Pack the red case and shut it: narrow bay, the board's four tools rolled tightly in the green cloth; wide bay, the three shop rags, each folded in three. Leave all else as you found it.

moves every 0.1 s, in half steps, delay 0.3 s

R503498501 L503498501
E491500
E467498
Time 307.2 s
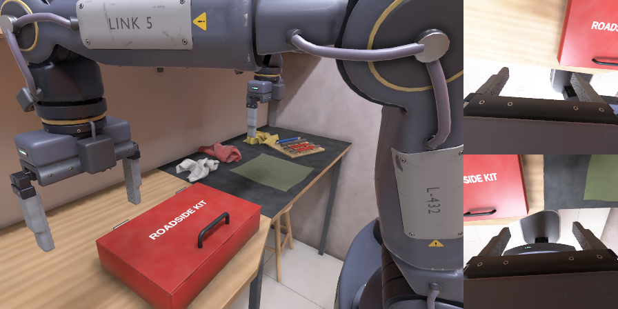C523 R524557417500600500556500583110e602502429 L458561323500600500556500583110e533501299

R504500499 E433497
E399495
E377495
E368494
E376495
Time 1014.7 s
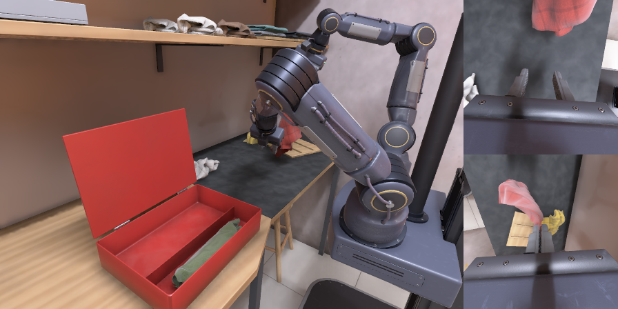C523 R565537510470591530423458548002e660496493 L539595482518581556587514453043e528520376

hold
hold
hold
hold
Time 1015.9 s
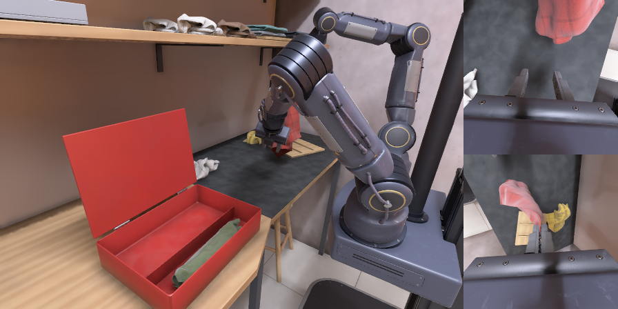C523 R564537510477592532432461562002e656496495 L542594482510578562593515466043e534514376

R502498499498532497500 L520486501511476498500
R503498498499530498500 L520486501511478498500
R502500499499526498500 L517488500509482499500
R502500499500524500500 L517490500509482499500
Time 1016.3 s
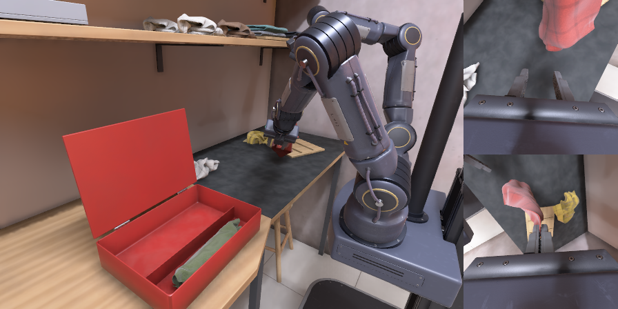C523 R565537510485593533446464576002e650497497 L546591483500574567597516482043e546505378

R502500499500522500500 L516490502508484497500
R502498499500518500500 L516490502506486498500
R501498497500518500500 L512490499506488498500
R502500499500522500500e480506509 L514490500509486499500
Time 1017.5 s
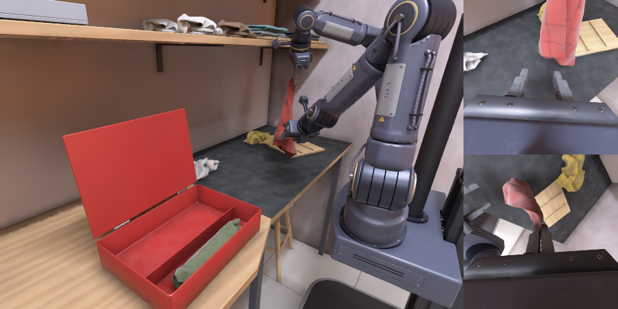C523 R565537510508593536497464593002e636499499 L557584485474558578596509526043e593492392

R501498497507532500500 L517488500515484497500
R501498497507526500500e483496482 L514490500511488498500
hold
R502498496
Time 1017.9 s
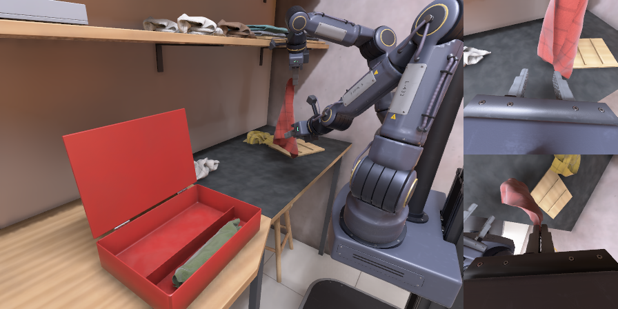C523 R565537510518591537518460590002e630499499 L561581485465549579592502540043e609494394

R502500499500502500500
hold
hold
hold
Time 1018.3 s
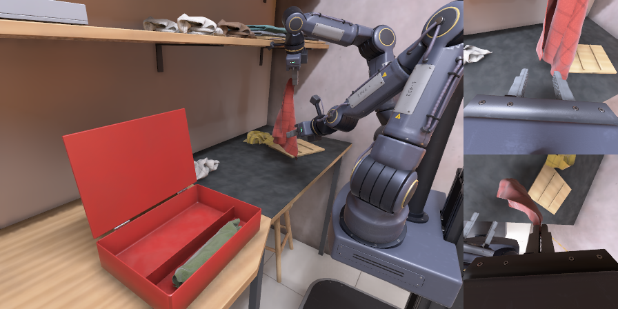C523 R565537510521590538526458587002e628499496 L562580485462547580590500544043e615496395

hold
hold
hold
hold
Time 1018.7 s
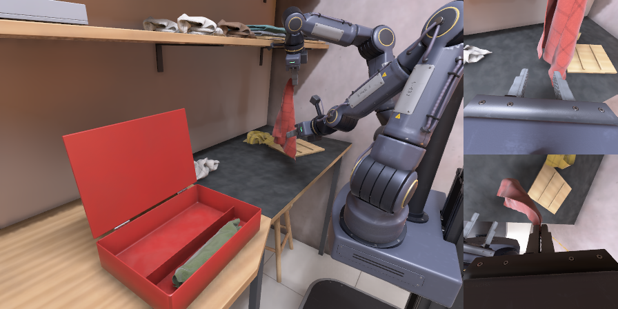C523 R565537510522590537527458587002e628499496 L562580485462547580590500543043e615496395

hold
hold
hold
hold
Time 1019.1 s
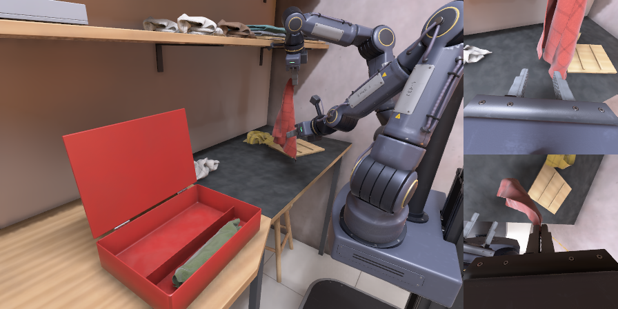C523 R565537510522590537527458587002e628499496 L562580485462547580590500543043e615496395

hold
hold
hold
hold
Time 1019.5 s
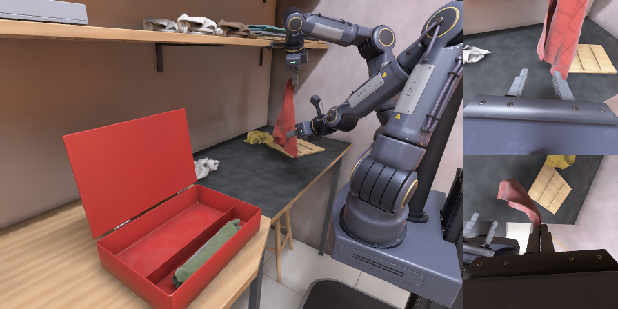C523 R565537510522590537527458587002e628499496 L562580485462547580590500543043e615496395

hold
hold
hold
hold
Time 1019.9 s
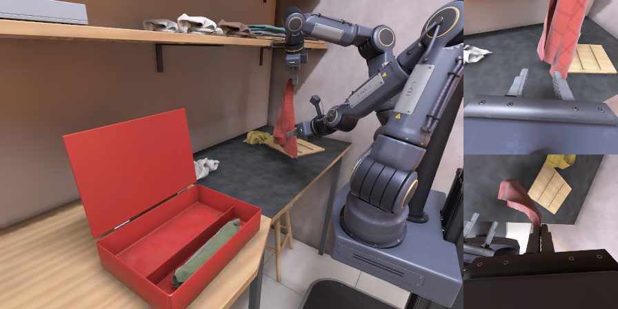C523 R565537510522590537527458587002e628499496 L562580485462547580590500543043e615496395

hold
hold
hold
L492504513500500500496
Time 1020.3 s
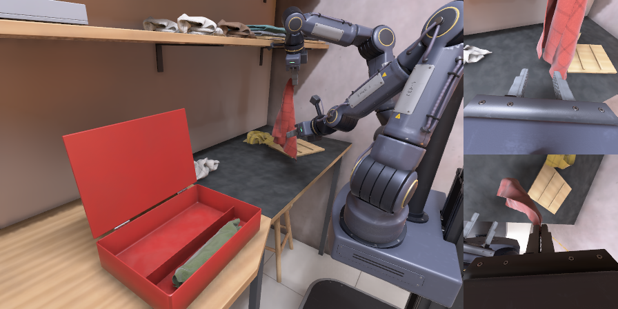C523 R565537510522590537527458587002e628499496 L562580485462547580590500543043e615496395

L481510529500502500491
L476514540
L479514536500502500489
L482512534
L484510530
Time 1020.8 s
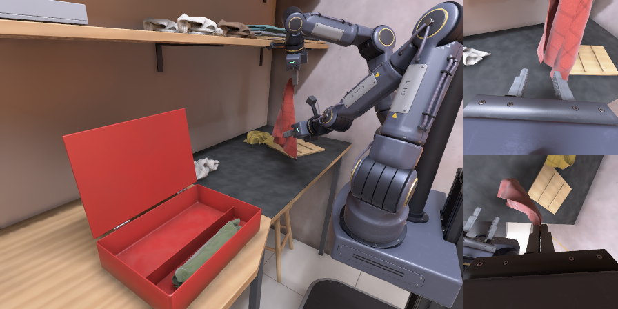C523 R565537510522590537527458587002e628499496 L559582489462547580590500543039e613496399

L487510528
L490510524
L490508524
L490508521
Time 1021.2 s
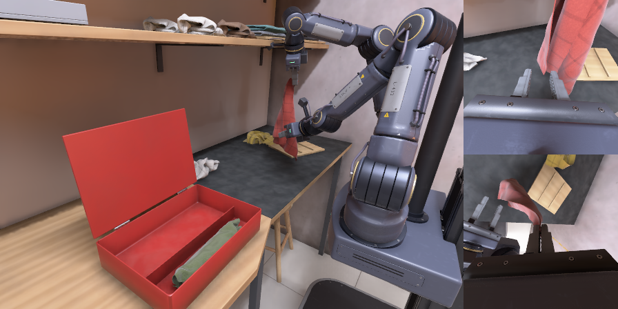C523 R565537510522590537527458587002e628499496 L555585497463547580591500542032e609497409

L488508522
L490508521
L495504513
hold
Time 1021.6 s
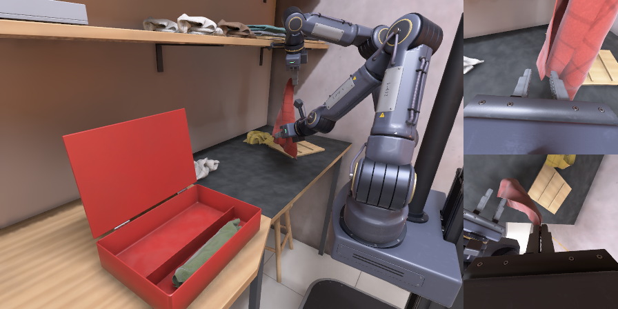C523 R565537510522590537527458587002e628499496 L553587502463547580591500542032e607499415

hold
L501498497500502500489
L501498497
hold
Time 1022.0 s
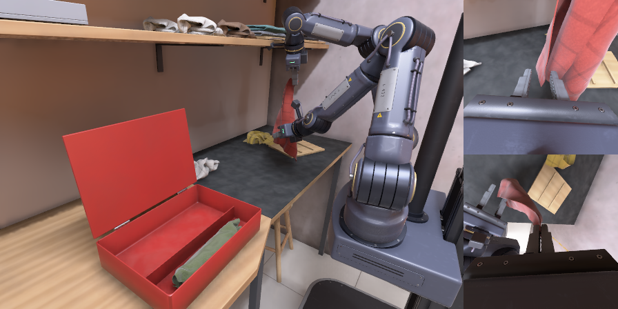C523 R565537510522590537527458587002e628499496 L552588505463547580591500542032e606500419

hold
hold
hold
L501498497500500500489
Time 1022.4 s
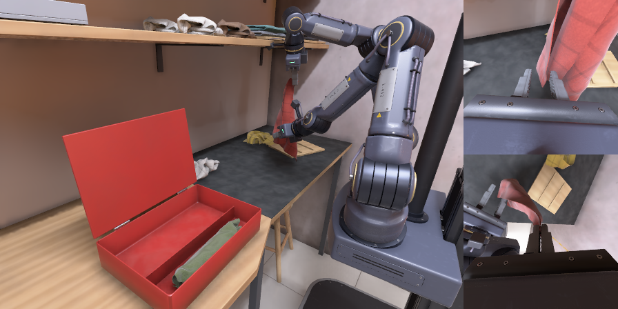C523 R565537510522590537527458587002e628499496 L552588505464547580591500541024e605500418

hold
hold
L502500499501500502495
L502500499501500502495
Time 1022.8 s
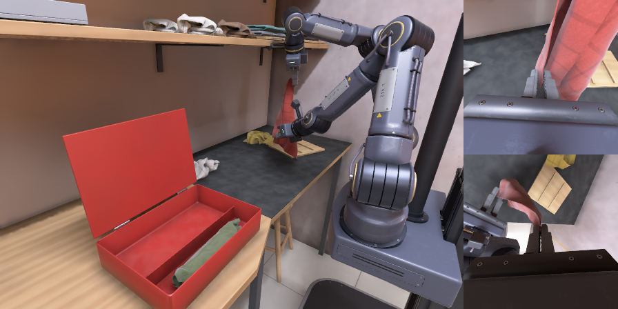C523 R565537510522590537527458587002e628499496 L552588505464547580591500541010e605500418

hold
hold
hold
hold
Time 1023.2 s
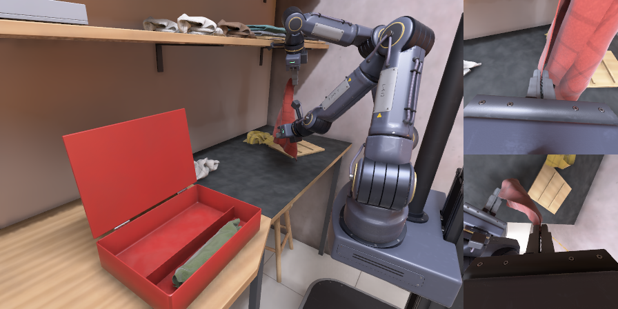C523 R565537510522590537527458587002e628499496 L552588505463547580591500541002e605500419

hold
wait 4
R503500493496488501500 L495486482486504497500
R505504489490476499500 L490474463472510497500
R505504487489470498500 L486464454466514496500
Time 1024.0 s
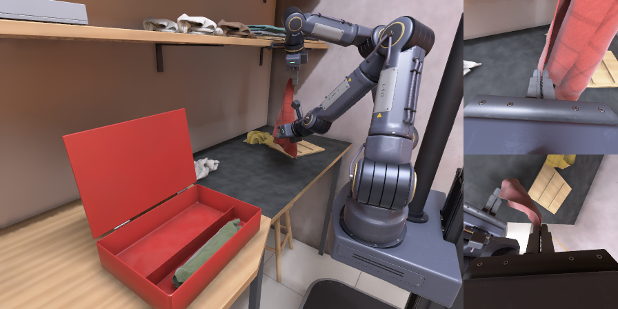C523 R565537510522590537527458587002e628499496 L552588505463547580591500541002e605500419

R505504489489472498500 L485468452466516496500
R505504489488472501500 L483466453467516498500
R505506489488470501500 L484464455467516498500
R507506488490470499500 L486464454466516496500
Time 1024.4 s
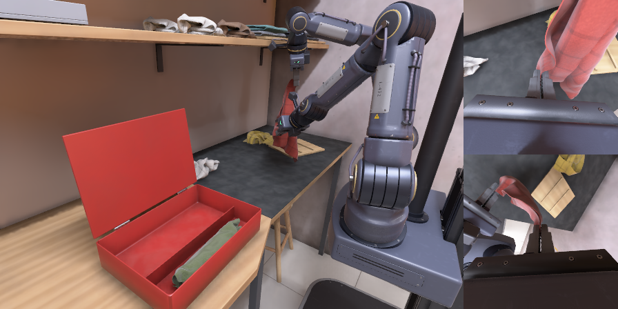C523 R565538509517592535511463592002e631498497 L550583498470562572594505534002e594494406

R505504489490470499500 L486466454468518495500
R505504489491470501500 L489466455469518497500
R506504491493470500500 L491466458470518498500
R508504490493470500500 L494466458471520500500
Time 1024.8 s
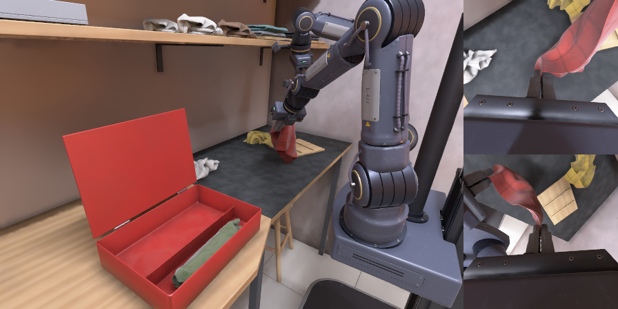C523 R566539507510595530491471595002e636498498 L546576488480578558597510520002e576493388

R505506489491470501500 L492466460472520505500
R505504489492470503500 L492466460472520509500
R506504491494470502500 L494466463475522512500
R505504489495470503500 L495464465476522514500
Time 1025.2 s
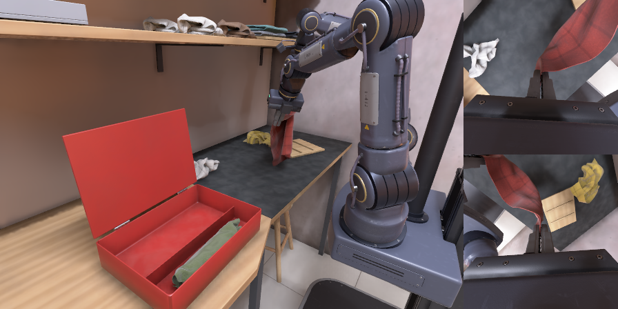C523 R567540505504596526470476592002e641497498 L544569479487589543599512504002e572493382

R505506489495470503500 L495464465476522514500
R505504489495470503500 L497464466474522515500
R505504489495468503500 L497464466474524515500
R505504489495468503500 L497462466473524513500
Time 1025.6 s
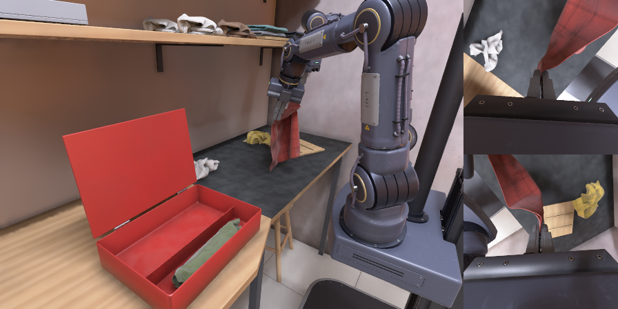C523 R568542503496598522451479585002e646497497 L542561472484595528597520485002e572493381

R507504488498470504500 L495462465475522512500
R505504489498470504500 L495462465473524511500
R505504489498470504500 L495462465473524511500
R506504491498472504500 L495462465472524509500
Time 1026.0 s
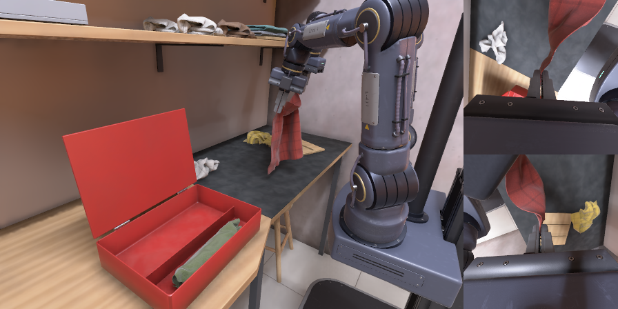C523 R568543501490598517434481573002e651497496 L541554465479597513590525465002e573493381

R504502492498478504500 L498466468474522508500
R504500495 L500478478482514505500
R502500496500496500500
L501498497
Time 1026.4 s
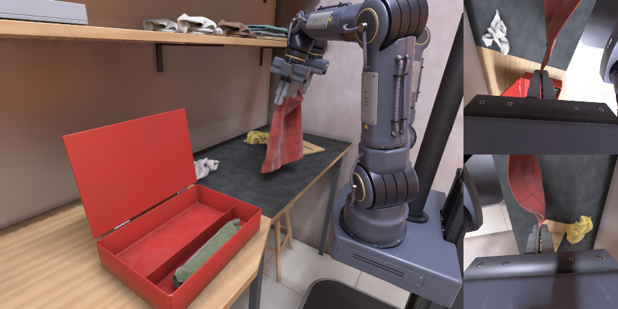C523 R569544500484598513421480558002e656496495 L540546457473596499581522445002e573493382

R501498497
hold
hold
hold
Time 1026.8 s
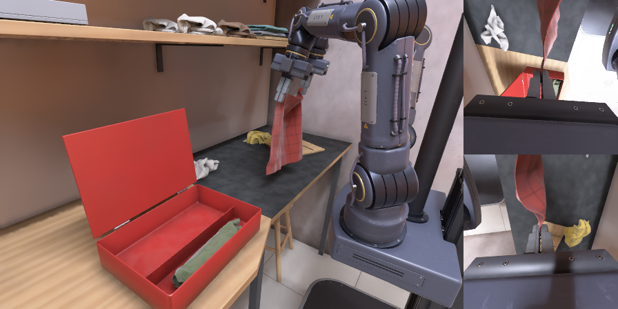C523 R569544499483598512419480555002e657496494 L540544456471596495578520441002e573493383

hold
hold
hold
hold
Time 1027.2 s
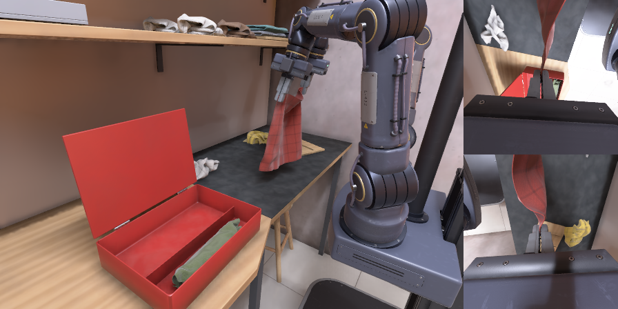C523 R569544499483598512419480555002e657496494 L540544456471596495578520441002e573493382

hold
hold
hold
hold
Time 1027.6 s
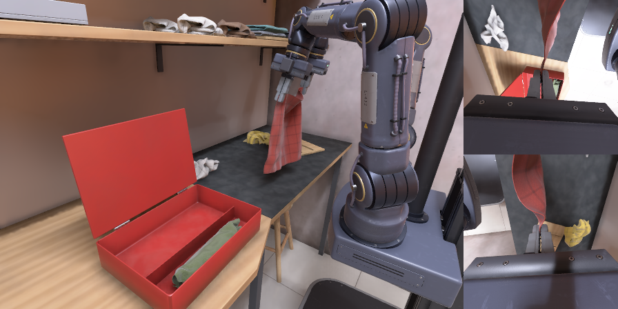C523 R569544499483598512419480555002e657496494 L540544456471596495578520441002e573493382

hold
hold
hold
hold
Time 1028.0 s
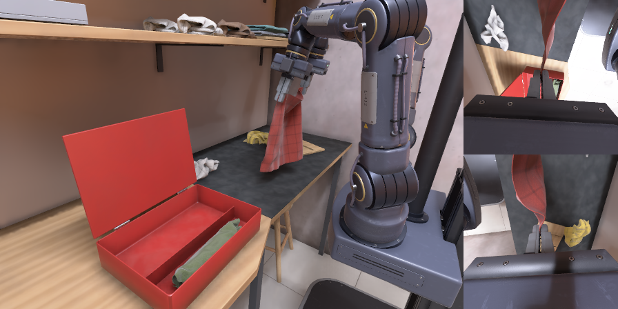C523 R569544499483598512419480555002e657496494 L540544456471596495578520441002e573493382

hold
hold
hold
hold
